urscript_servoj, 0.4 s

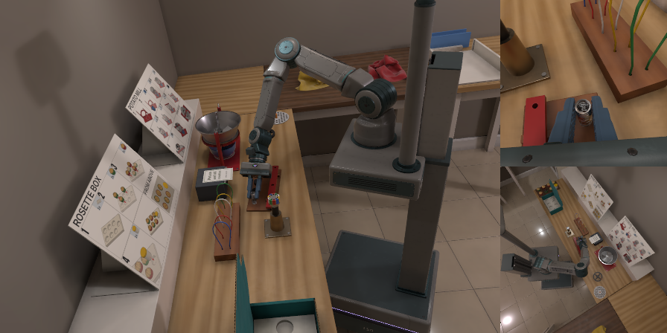R joints 21 69 52 118 30 9 56, 421 332 46, -14 78 -61, 98 17 0, 18. Torso joints 595. Base. Camera -164 1330 995, 41 -71 -58, -90 -42 -13
servoj([0.3614, 1.2100, 0.9059, 2.0668, 0.5208, 0.1617, 0.9755])
rq_move(212)
set_torso([0.595])
set_base([0.000, 0.000, 0.0000])

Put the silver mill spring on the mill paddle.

servoj([0.3623, 1.1997, 0.9092, 2.0708, 0.5245, 0.1648, 0.9800])
rq_move(255)
set_base([0.000, 0.000, -0.0004])
